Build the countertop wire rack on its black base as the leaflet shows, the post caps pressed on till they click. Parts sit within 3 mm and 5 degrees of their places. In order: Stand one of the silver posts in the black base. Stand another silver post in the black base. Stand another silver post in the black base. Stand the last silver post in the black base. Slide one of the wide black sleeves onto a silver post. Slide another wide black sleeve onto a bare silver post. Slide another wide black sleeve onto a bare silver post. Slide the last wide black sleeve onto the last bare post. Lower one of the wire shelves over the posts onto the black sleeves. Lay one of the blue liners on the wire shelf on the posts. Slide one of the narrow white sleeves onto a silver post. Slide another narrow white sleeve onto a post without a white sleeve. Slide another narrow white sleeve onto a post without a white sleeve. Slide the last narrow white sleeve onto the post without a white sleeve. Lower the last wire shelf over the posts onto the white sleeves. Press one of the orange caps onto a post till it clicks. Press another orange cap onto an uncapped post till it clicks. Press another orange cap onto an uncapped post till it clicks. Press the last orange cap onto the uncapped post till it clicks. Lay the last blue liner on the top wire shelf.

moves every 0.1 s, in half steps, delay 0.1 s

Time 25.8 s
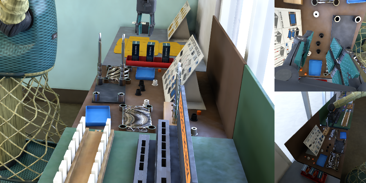C522 R517598679500600500403500522041e411510633

R550504410500476500500
R550504408498476498500
R550504408498482498500e520538477
R550504410498490498500e525538480
R550504410e525536486
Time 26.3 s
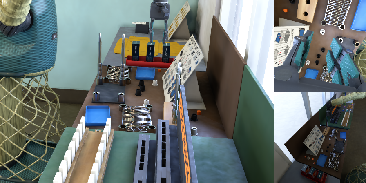C522 R531599653500600500400500503041e416521626

R550506410
R550506410
R550506414
R545508425
R536508437
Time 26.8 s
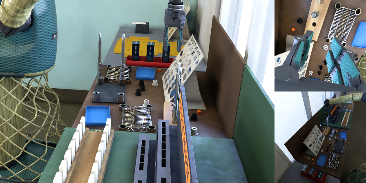C522 R544601628500600500400500503041e426531625

R525508458
R516508477
R507504491
hold
hold
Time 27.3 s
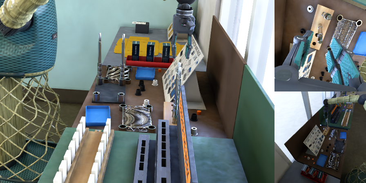C522 R549603619500600500400500503041e429535626

hold
hold
R500518504
R498536506
R498552504e503522486
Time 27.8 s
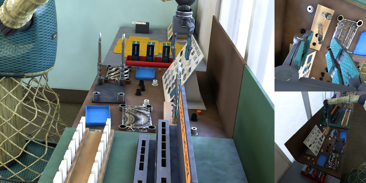C522 R549607620501600500400501503041e429536625

R500558502
R500562500
R498562502
R498558502
R500552502
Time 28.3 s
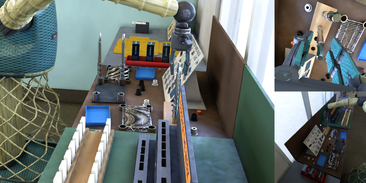C522 R549622620500600500400500503041e431541623

R500542500
R500528502
R498510502
hold
hold
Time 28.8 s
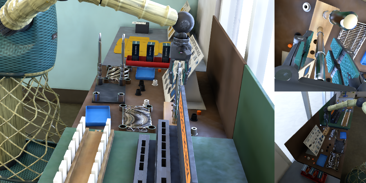C522 R549631620501600500400501503041e432544622

R500500502500500500460
hold
hold
hold
hold
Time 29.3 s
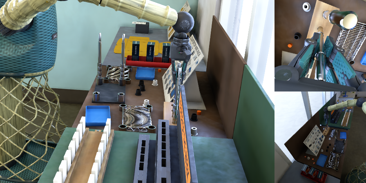C522 R549631620501600500400501503013e432544622

hold
R500494500
R500480500
R500462502e494492498
R500446502
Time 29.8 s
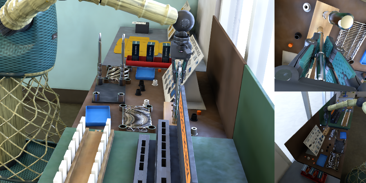C522 R549627620500600500400500503013e431543622

R498440502
R492452507
R485468511
R463478523
R440484538
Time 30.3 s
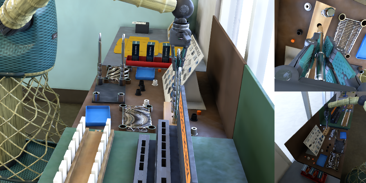C522 R545616622501600500400501503013e426536622

R421484552e434464474
R412484556e428466473
R410488558e430468475
R410492558
R408492560
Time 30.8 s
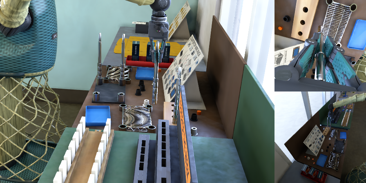C522 R522613637501600499400501503013e407526615

R408492560
R408492558e437482482
R408494558e439488482
R406498557
R406498557
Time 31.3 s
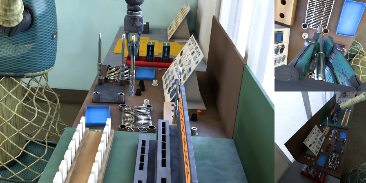C522 R496612653501600499400501503013e389520611

R408498558e445490490
R408498558e447492490
R408500556e449492491
R410502554
R419504550
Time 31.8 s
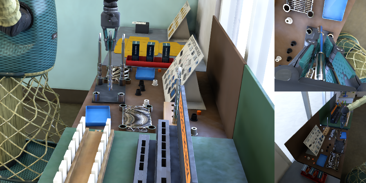C522 R471613668501600500400501503013e373517609

R433506543
R454508531e481504493
R473508518e495522482
R488506507
R496502502
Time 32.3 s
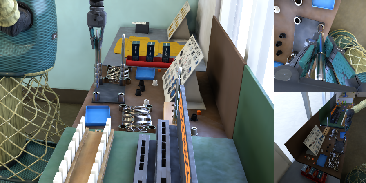C522 R460615675501600500400501503013e369519607

hold
hold
R500512502
R500524500
R500526500
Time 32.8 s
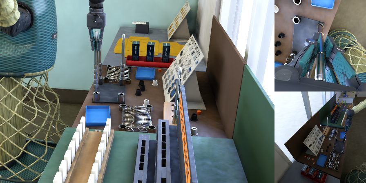C522 R460617676501600500400501503013e369519607

R500522500
R500520502
R500518502
R500524500e512512493
R500530500e516514493
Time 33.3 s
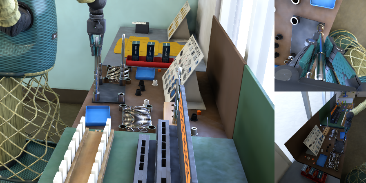C522 R460624675501600500400501503013e373521606

R500530502e514508497
R500526502e512504499
R498520502
R500514502
hold
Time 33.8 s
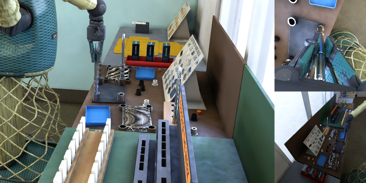C522 R460630676501600500400501503013e376522606

hold
R498504500500500500528
hold
hold
hold
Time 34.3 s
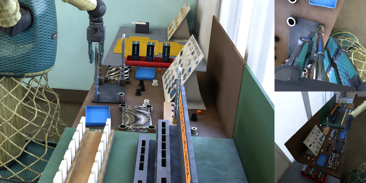C522 R460631675501600500400501503041e376522606

R500494502
R500480502
R500462500
R500438500
R500420502e466494498
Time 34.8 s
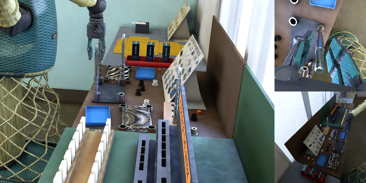C522 R460623675501600500400501503041e372520606

R502418502e473518482
R502432500e486538471
R506450496e498538472
R513464491e503522486
R533472478
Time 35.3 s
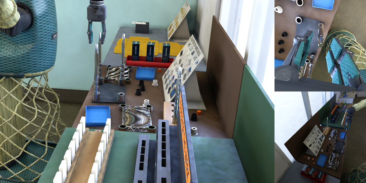C522 R461606674501600500400501503041e368527601

R554474462
R571476451
R580478442e534500506
R584480438e538504505
R584484438e541502509
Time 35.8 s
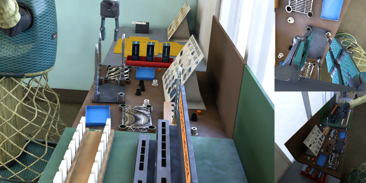C522 R480599660500600500400500503041e376527602

R584488438e545500511
R584492438e549502511
R584500438e551506513
R584506436e552498521
R584506434e554496522
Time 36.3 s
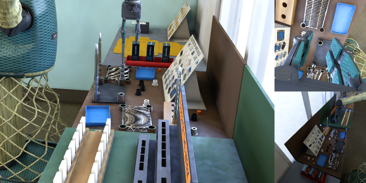C522 R502598643500600501400500503041e389527606

R582504434
R582506434
R584508432
R584508432e565524518
R582506434e567528519
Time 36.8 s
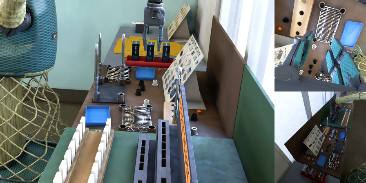C522 R525599624500600501400500503041e406531612

R580506434e570530523
R580508436
R570510443
R557510454
R540512467
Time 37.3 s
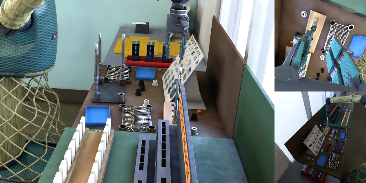C522 R544602607500600501400500503041e425539619

R525512480
R512508493
hold
hold
R498498502500500500500
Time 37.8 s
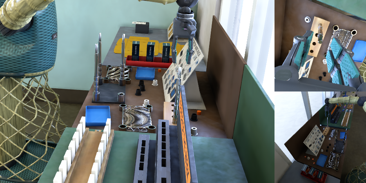C522 R548603604500600500400500503041e429541620

hold
R500502502
R500516502
R498534504
R498550504e499520486
R500560502
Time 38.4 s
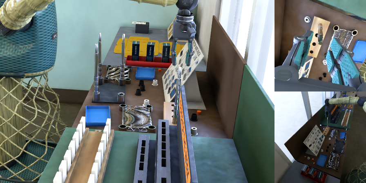C522 R548609605500600500400500503041e429544619

R500562500
R500560502
R500558502
R498554502
R498540502
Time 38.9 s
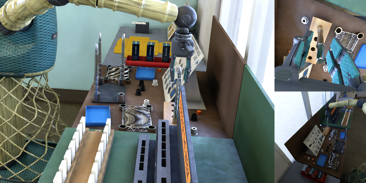C522 R548626605500600500400500503041e430549617

R500526502
R500512502
hold
hold
R498496500500500500460
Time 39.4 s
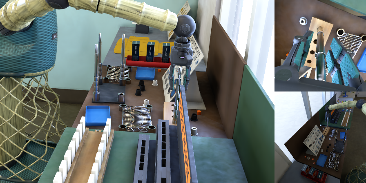C522 R548631605500600500400500503041e430551616

hold
R500498502
hold
hold
hold
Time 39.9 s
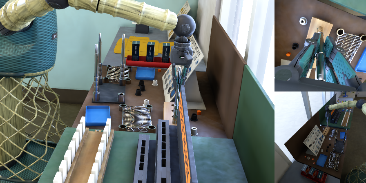C522 R548631605500600500400500503013e430551616

R500490502e496502496
R500472502e496496498
R500454500
R498442502
R496444506
R495458508
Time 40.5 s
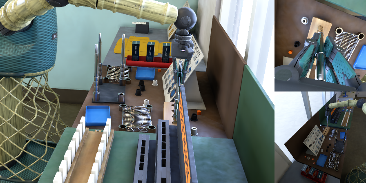C522 R548621605500600500400500503013e429547617

R483472521
R465480545
R448480564e451468481
R439482578e444468480
R436486583e445466484
